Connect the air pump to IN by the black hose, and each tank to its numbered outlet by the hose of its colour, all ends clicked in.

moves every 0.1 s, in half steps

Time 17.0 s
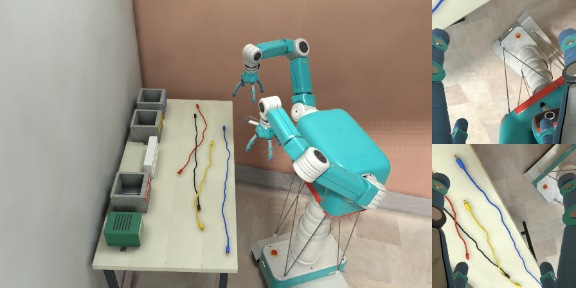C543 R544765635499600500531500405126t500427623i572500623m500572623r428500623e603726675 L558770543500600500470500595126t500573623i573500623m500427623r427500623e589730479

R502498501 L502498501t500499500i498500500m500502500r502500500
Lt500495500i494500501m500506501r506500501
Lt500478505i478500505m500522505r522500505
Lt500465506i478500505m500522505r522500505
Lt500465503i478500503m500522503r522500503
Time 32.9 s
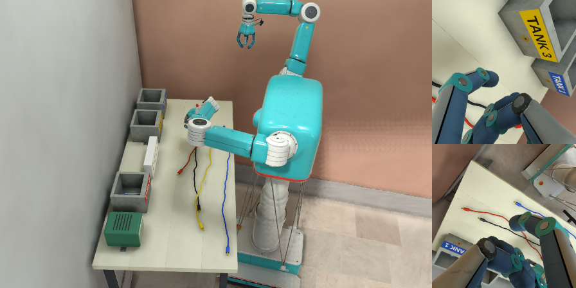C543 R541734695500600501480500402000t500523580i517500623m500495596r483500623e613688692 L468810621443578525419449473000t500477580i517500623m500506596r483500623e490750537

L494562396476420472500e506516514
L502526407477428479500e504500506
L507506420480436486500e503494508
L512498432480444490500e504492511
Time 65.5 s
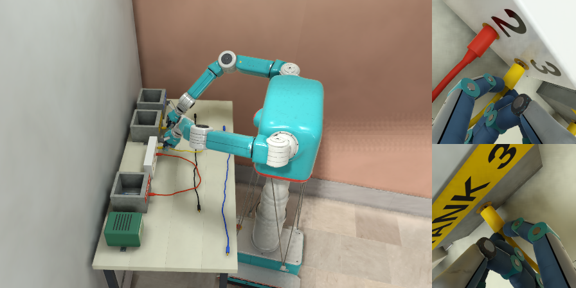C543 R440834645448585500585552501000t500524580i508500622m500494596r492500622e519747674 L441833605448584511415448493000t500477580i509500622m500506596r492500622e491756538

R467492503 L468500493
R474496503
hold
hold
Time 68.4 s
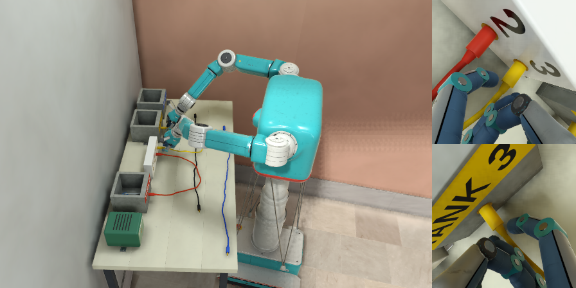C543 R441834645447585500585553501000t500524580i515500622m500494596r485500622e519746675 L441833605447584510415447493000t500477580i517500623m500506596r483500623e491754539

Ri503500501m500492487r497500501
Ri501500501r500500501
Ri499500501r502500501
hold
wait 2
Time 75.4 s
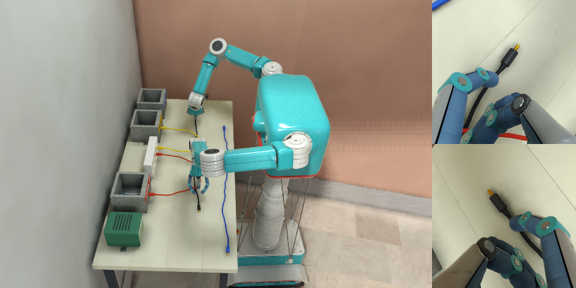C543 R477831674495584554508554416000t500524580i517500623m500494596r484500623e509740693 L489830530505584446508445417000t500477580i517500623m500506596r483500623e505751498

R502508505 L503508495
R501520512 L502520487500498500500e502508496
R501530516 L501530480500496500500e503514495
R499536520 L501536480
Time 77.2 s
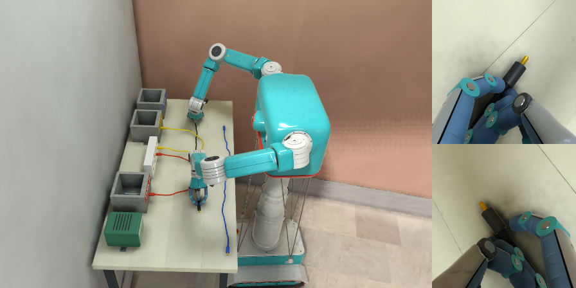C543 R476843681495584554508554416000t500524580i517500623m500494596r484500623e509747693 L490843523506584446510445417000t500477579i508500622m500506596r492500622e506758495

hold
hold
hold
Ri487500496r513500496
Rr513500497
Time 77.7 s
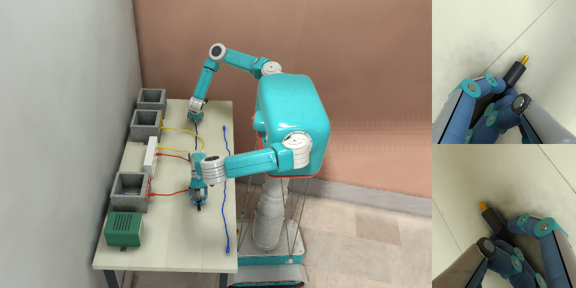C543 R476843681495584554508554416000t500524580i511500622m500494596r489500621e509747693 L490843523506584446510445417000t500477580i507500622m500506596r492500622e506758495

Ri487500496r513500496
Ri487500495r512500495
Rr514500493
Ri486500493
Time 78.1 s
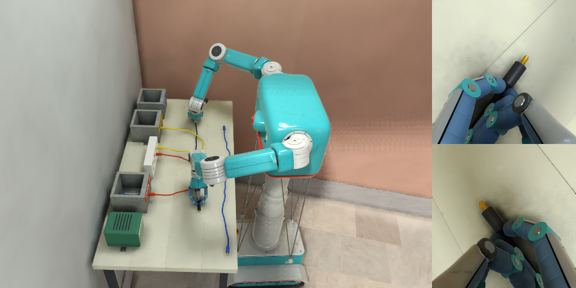C543 R476843680495584554508554416000t500524580i508500622m500494596r491500622e509747693 L490843523506584446510445417000t500477579i507500622m500506596r492500622e506758495

R502498501r515500492
hold
hold
R521492502 L522492500
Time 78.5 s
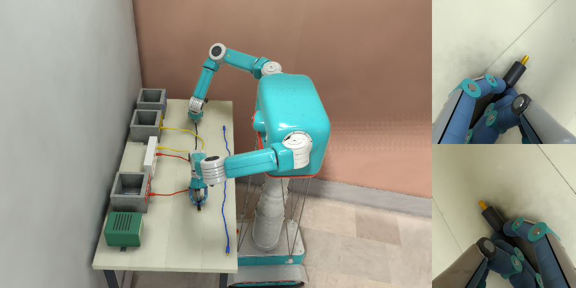C543 R477843680495584554508554416000t500524580i509500623m500494596r492500623e509747693 L490843523506584446510445417000t500477580i507500622m500506596r492500622e506758495

R544482502 L545484500
R563472500 L563472500
R572464500 L572464499
R569446501 L568444499e500464482
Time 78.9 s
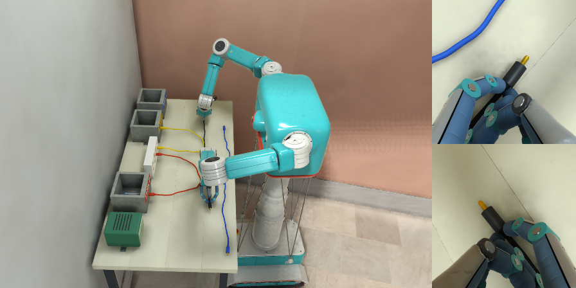C543 R490837681495584554508554416000t500524580i509500623m500494596r492500623e513743699 L504837523506584446510446417000t500477579i507500622m500506596r492500622e507755491

R555426501 L552424499e499448484
R513422502 L509420500
R467430499e506458496 L467430499
R430454487 L434456493501504498500
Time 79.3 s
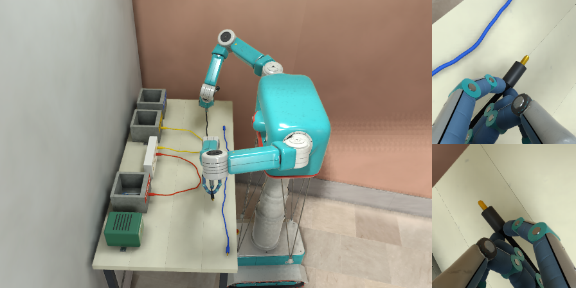C543 R489821680495584554508554416000t500524580i509500623m500494596r492500623e519732703 L503821523506584446510446417000t500477579i507500622m500506596r492500622e507744488

R415480473 L424482486501510498500
R429492446502496501500 L436492481500520500500
R451496424501490503500 L455496475500530500500
R473498412499478502500 L466500469500536500500
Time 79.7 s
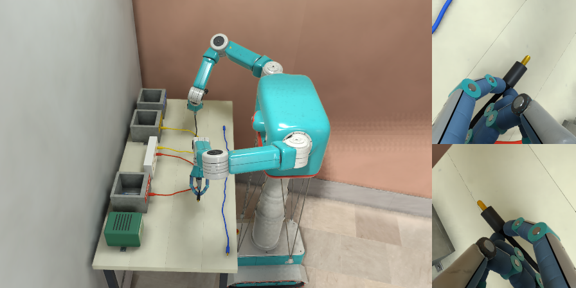C543 R475820667492584554512555417000t500524579i509500623m500494596r492500623e509734692 L489820518497584446494446416000t500477580i507500622m500506596r492500622e508741486

R485500410499468502500 L472500468499536502500
R491502411498466504500e467504445 L474500467499536502500
R491502411498466504500e469504442 L473500464500536500500
R493502411498464504500e473506446 L475500461502536501500
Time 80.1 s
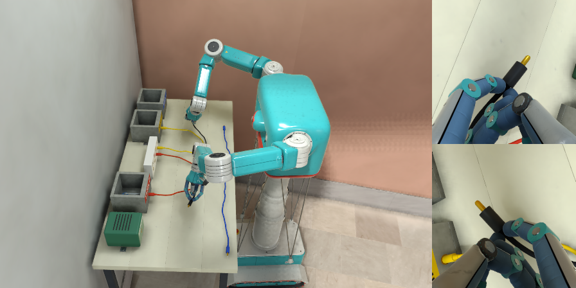C543 R472821647476584549532555423000t500524580i508500623m500494596r492500623e502735680 L483821511482584449472446421000t500477579i507500622m500506596r492500622e510738480

R493502411496464503500e477508448 L478502460502534501500
R493502411496466503500e479508444 L480502461500534500500
R491502412498466504500e481506441 L480502461500536500500
R491502411498464504500 L481502459500536500500
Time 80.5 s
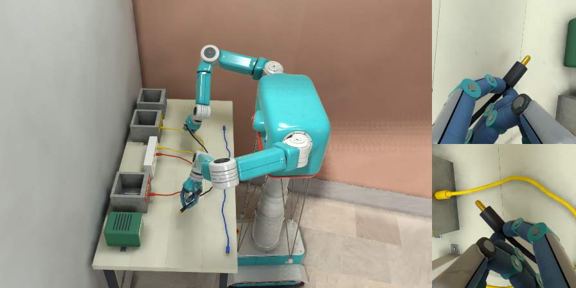C543 R470822630464584541548554431000t500524580i508500623m500494596r492500623e497736667 L478822503470584455454446430000t500477579i507500622m500506596r492500622e515736471

R493502411497464501500 L481502457500534500500
R492502413497466501500 L479500458500534500500
R492502413496466503500 L480502461500536500500
R491502411496464503500 L480504461500536500500
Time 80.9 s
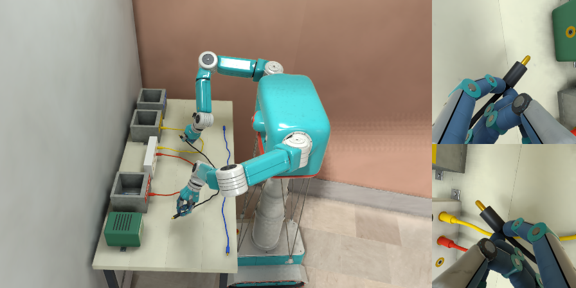C543 R468823607453584527566554448000t500524580i508500623m500494596r492500623e494739655 L472823493458584466435446447000t500477579i507500622m500506596r492500622e521734461

R491502412497464501500 L478504460500534500500
R492502413497464501500 L475504461502534501500
R491502412496466503500e499506448 L474506462503536499500e527490473
R491502412496466500500 L472508466500536500500
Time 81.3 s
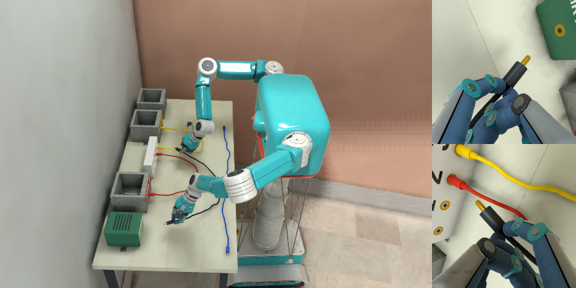C543 R465824590447584514576554464000t500524580i508500623m500494596r492500623e494741644 L467824486452585477424447463000t500477579i507500622m500506596r492500622e528733454

R487506415496464500500 L468512470500534500500
R474514422497466501500 L466516474500534500500
R463520432497466501500 L465516480500536500500
R455526452496468500500 L465518485501536498500
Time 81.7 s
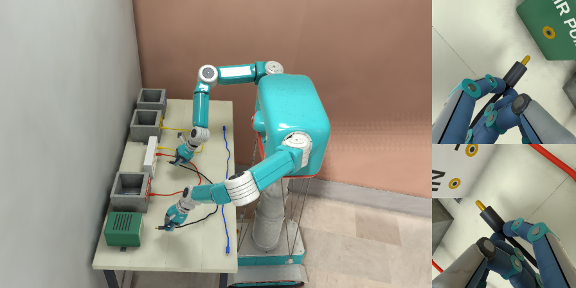C543 R458828570446584496584553487000t500524579i508500623m500494596r492500623e495745635 L458829480448585492416447488000t500477579i507500622m500506596r492500622e529733453

R450528475496474500500 L462518490500532500500
R455524491497484501500 L462516494499520502500
R466518496 L470516498500510500500
R483510498 L482508500
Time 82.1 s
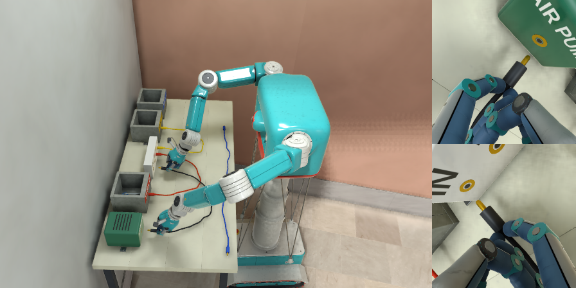C543 R449834568447584489585553494000t500524580i508500623m500494596r492500623e495751633 L450833479447585500415447499000t500477579i507500622m500506596r492500622e525736457

hold
hold
hold
R492498498 L493502501
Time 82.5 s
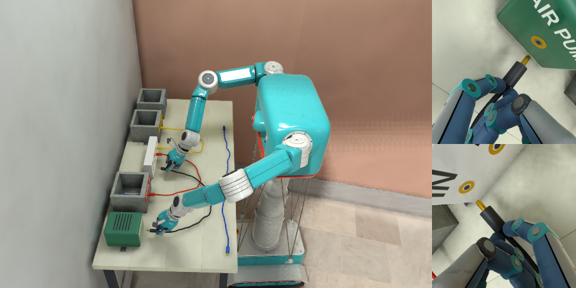C543 R449834568447584489585553494000t500524579i508500623m500494596r492500623e495752633 L450833479447585500415447499000t500477580i507500622m500506596r492500622e524736457

R481502497 L481504502
R478502495 L477504502
R479500496 L479500503e490512511
R487498498 L486498502e496510504
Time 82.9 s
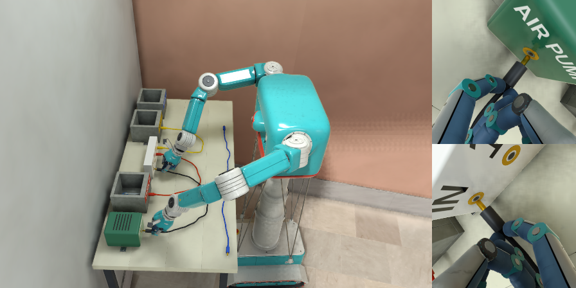C543 R444835567447584489585553494000t500524580i508500623m500494596r492500623e496754631 L445835479447585500415447499000t500477579i507500622m500506596r492500622e522738460

R491498500 L491496500e496506504
R493498501 L493496501e496508503
R495498502 L491496500
R493492501 L489492499
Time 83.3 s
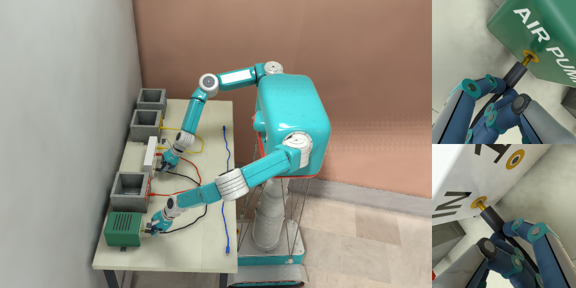C543 R443835567447584489585553494000t500524580i508500623m500494596r492500623e496754631 L444835479448585500415448499000t500477579i507500622m500506596r492500622e521739461

R492490503 L487488500
R490488502 L485488499
R487488503 L482488500
hold
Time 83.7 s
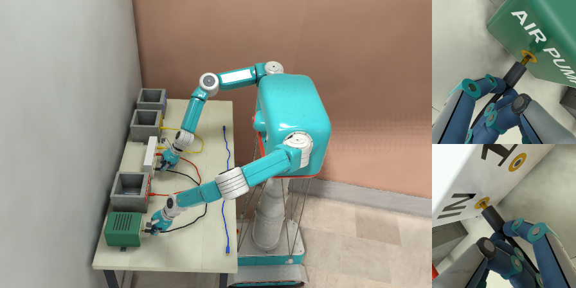C543 R443834567448584489585552494000t500524579i508500623m500494596r492500623e496754631 L444834479448586500414448499000t500477579i507500622m500506596r492500622e521738461

hold
hold
L494492499
L507492499
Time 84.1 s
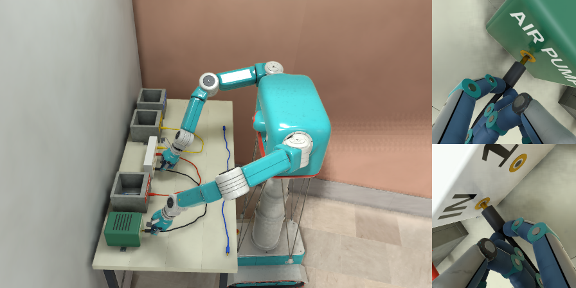C543 R442834567448584489585552494000t500524580i508500623m500494596r492500623e496754631 L444833479447585500415447499000t500477579i507500622m500506596r492500622e521738461

L518496500
R495494502 L525498499
L516496499
hold
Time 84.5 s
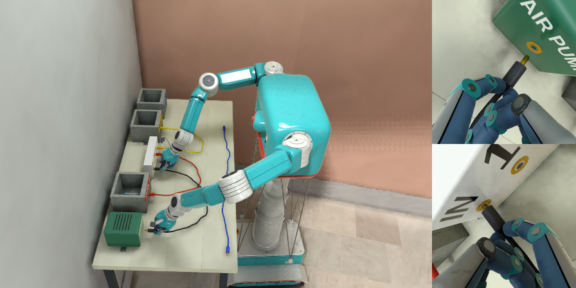C543 R442834567448584489585552494000t500524579i508500623m500494596r492500623e496753631 L448833479447585500415447499000t500477580i507500622m500506596r492500622e524737457

hold
hold
L496500500
L490500502
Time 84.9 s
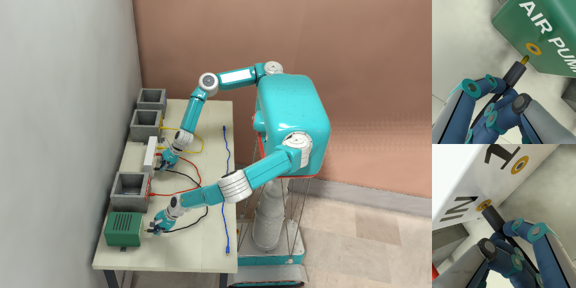C543 R442834567448584489585552494000t500524580i508500623m500494596r492500623e496753631 L447834479447585500415447499000t500477579i507500622m500506596r492500622e524738458

L487500503
L488498501
L489498499
L491496500
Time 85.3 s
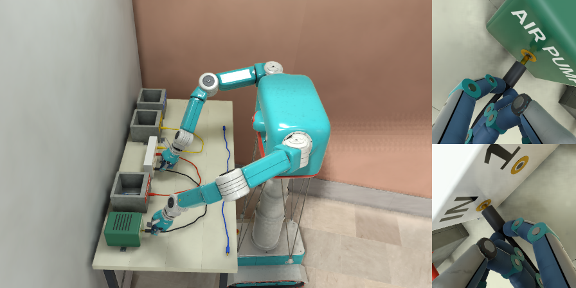C543 R442834567448584489585552494000t500524580i508500623m500494596r492500623e496753631 L444834479447585500415447499000t500477579i507500622m500506596r492500622e522738460

L493496501
L493498501
L493496501
L493494501
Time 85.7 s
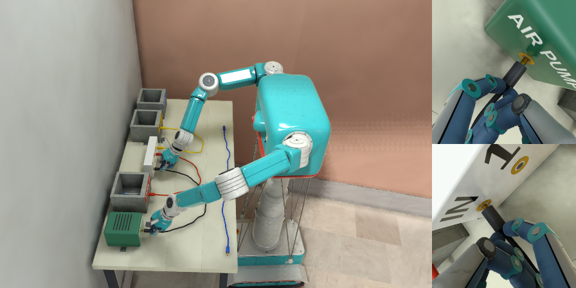C543 R442834567447584489585552494000t500524579i508500623m500494596r492500623e496753631 L444834479447585500415447499000t500477579i507500622m500506596r492500622e521738461

L491494500
L489494499
hold
hold
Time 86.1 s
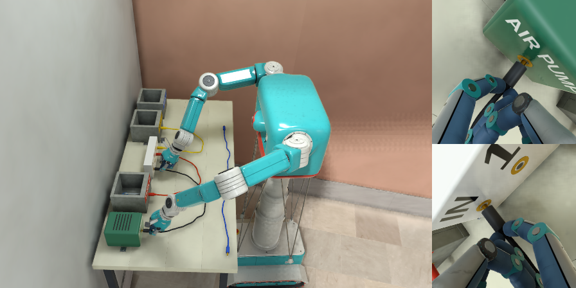C543 R442834567447584489585552494000t500524580i508500623m500494596r492500623e496753631 L443834479447585500415447499000t500477579i507500622m500506596r492500622e521738462

hold
R490494502 L490492502
R486494502 L484492501
R480494503 L479492501
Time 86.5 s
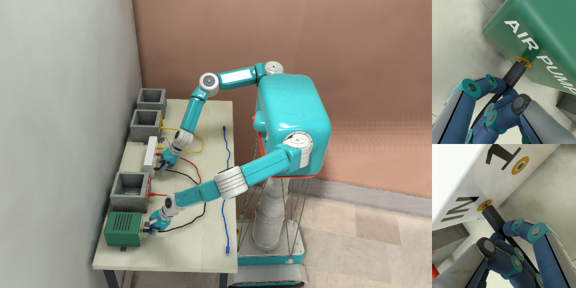C543 R442834567448585489585552494000t500524579i508500623m500494596r492500623e496754631 L443833479448585499415448499000t500477580i507500622m500506596r492500622e520738462

R475496505 L475492501
R470496505 L470492501
R465494507 L466492501
L472496502
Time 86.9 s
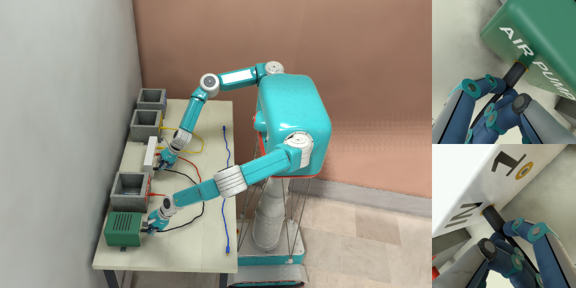C543 R441833567448585489586551494000t500524580i508500623m500494596r492500623e496755630 L441833479448586499414448499000t500477579i507500622m500506596r492500622e519739464

hold
hold
R484496505 L484496501e504508493
R494496504e498488499 L495496502e511506483
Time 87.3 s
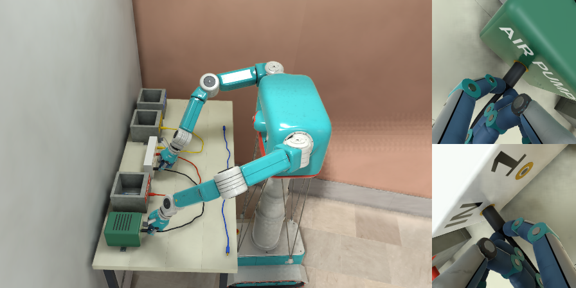C543 R441833567448585489585552494000t500524580i508500623m500494596r492500623e496754630 L441833479448585500415448499000t500477579i507500622m500506596r492500622e519739463

R501496503 L502498501e514506482
R506496501 L509498500e509506487
R506496501 Le506504492
hold
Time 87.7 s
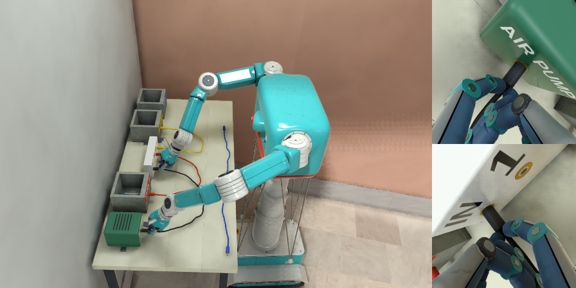C543 R441833567447584489585553494000t500524579i508500623m500494596r492500623e496753630 L441833479447585500415447499000t500477579i507500622m500506596r492500622e521740460

hold
hold
Li501500498r499500498
Li509500500r491500500
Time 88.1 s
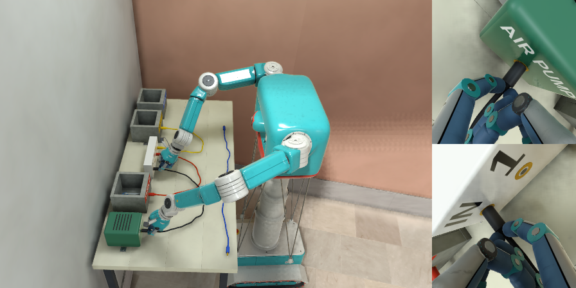C543 R441833567447584489585553494000t500524580i508500622m500494596r492500623e496753631 L441833479447585500415447499000t500477579i508500622m500506596r491500622e522740460

Li509500500
Li509500500r491500500
Li506500501r495500501
Li502500501r498500501
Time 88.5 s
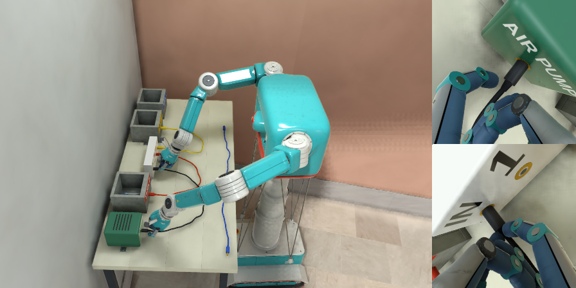C543 R441833567447584489585553494000t500524579i507500622m500494596r492500623e496753630 L442833479447585500415447499000t500477580i518500622m500506596r482500623e522740460

Lr500500501
Li499500501
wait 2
Ri502500498r499500498
Ri509500500r491500500
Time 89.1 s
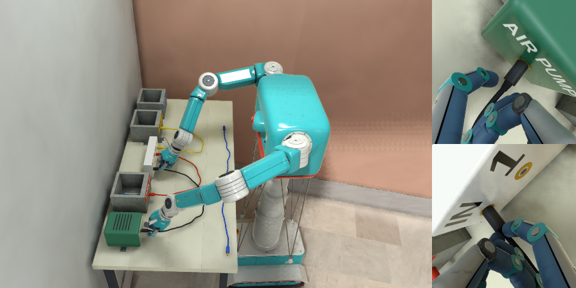C543 R441833567447584489585553494000t500524580i508500622m500494596r491500623e496753631 L442833479447585500415447499000t500477579i517500623m500506596r483500623e522740460

Ri509500500
R504496500i509500499r491500499
Ri506500501r495500501
Ri502500501r498500501
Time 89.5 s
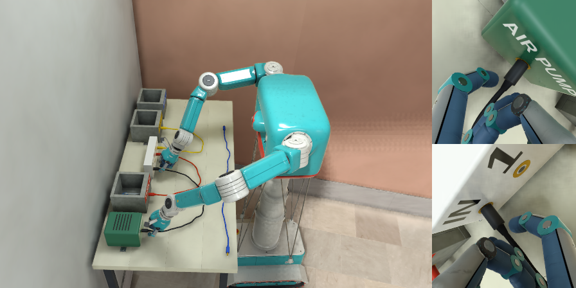C543 R441833567447584489585553494000t500524580i517500621m500494596r483500622e496753631 L442833479447585500415447499000t500477579i517500623m500506596r483500623e522740460

Ri500500502r500500501 L502496501
Rm500492487
Rr501500500
Rr501500500
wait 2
R514480503 L513480500
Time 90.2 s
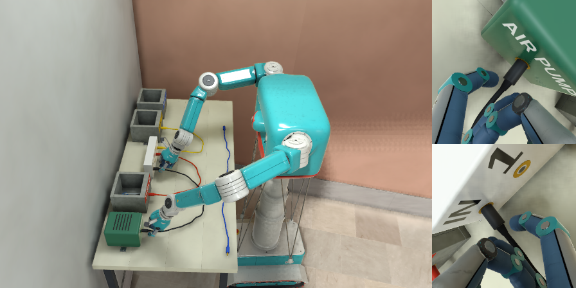C543 R441833567447584489585553494000t500524580i517500623m500494596r483500623e496753631 L442833479447585500415447499000t500477579i517500623m500506596r483500623e522740460

R528462507500502500500 L525464499500498500500
R541450516502512501500 L536454500500488500500
R550448525503522499500 L547456501500478500500
R557456538503530499500 L551460501499472502500
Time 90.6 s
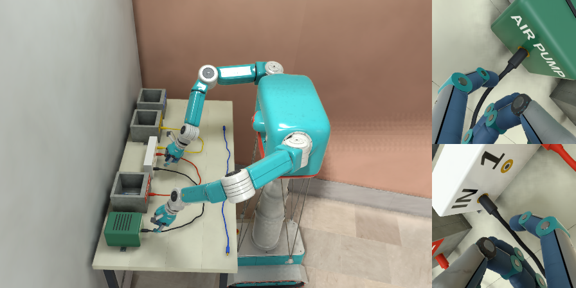C543 R449824571446584494584553487000t500524579i517500623m500494596r483500623e495744635 L449825479447585495416447492000t500477579i517500623m500506596r483500623e527733455

R562468549504534500500 L555466501500468500500
R562480558504536500500 L560474501500468500500
R561490565503536499500e499482524 L563480500500468500500
R559496566503534499500e499486524 L564490499500466500500
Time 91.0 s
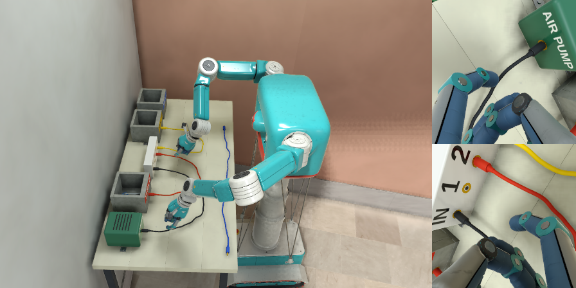C543 R463820583447584510578553467000t500524580i517500623m500494596r483500623e494738640 L462820478450585482420447472000t500477579i517500623m500506596r483500623e533730450

R559498566503534499500e500488522 L563494500500466500500
R559498566503536499500e500492522 L565498499500466500500
R559498566504536497500e500498522 L565498499500468500500
R559498566504534497500e500500527 L565498499500468500500
